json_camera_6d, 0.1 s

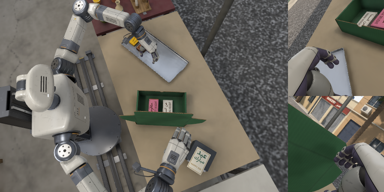R 131 174 722, 30 -20 93, 36 -88 -31, 64, tips 15 7 124, 21 86 126, 4 87 125, -12 87 122, -27 89 109. L 24 -224 1027, -2 44 90, -87 -46 20, 69, tips 15 -5 125, 24 -89 126, 7 -88 126, -10 -40 66, -21 -39 60. Base. Camera 1029, -4 -32 -95
{"right": {"position": [0.131, 0.174, 0.722], "rotation": [-0.884, -0.426, 0.192, 0.358, -0.882, -0.307], "gripper": 0.064, "thumb": [0.015, 0.007, 0.124], "index": [0.021, 0.086, 0.126], "middle": [0.004, 0.087, 0.125], "ring": [-0.012, 0.087, 0.122], "little": [-0.027, 0.089, 0.109]}, "left": {"position": [0.024, -0.224, 1.027], "rotation": [-0.499, 0.773, -0.392, -0.866, -0.457, 0.203], "gripper": 0.069, "thumb": [0.015, -0.005, 0.125], "index": [0.024, -0.089, 0.126], "middle": [0.007, -0.088, 0.126], "ring": [-0.010, -0.040, 0.066], "little": [-0.021, -0.039, 0.060]}, "base": [0.000, 0.000, 0.000]}

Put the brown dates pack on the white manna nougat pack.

{"right": {"position": [0.131, 0.175, 0.722], "rotation": [-0.884, -0.426, 0.191, 0.358, -0.882, -0.306], "gripper": 0.065, "thumb": [0.015, 0.007, 0.124], "index": [0.021, 0.086, 0.126], "middle": [0.004, 0.087, 0.125], "ring": [-0.012, 0.088, 0.122], "little": [-0.028, 0.089, 0.109]}, "left": {"position": [0.018, -0.280, 1.046], "rotation": [-0.585, 0.726, -0.362, -0.810, -0.542, 0.222], "gripper": 0.069, "thumb": [0.015, -0.005, 0.125], "index": [0.024, -0.089, 0.126], "middle": [0.007, -0.088, 0.126], "ring": [-0.010, -0.040, 0.066], "little": [-0.021, -0.039, 0.059]}, "base": [0.000, 0.000, 0.000]}
